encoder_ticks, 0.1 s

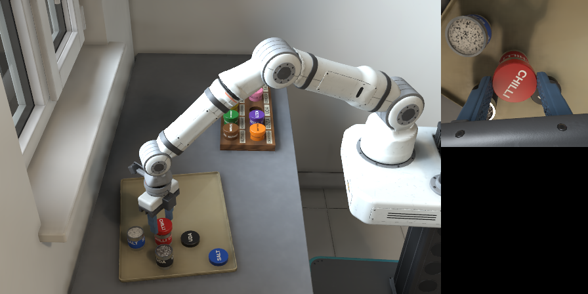R joints -21 58 73 0 49 53, 677 237 84, -1 -1 -100, -52 -85 1, 51. Torso joints 530. Base. Camera 449 1318 1196, 5 -79 -62, -100 -7 0
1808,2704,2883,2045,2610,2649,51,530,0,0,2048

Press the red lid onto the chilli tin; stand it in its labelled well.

1808,2714,2881,2045,2599,2649,41,530,0,0,2048
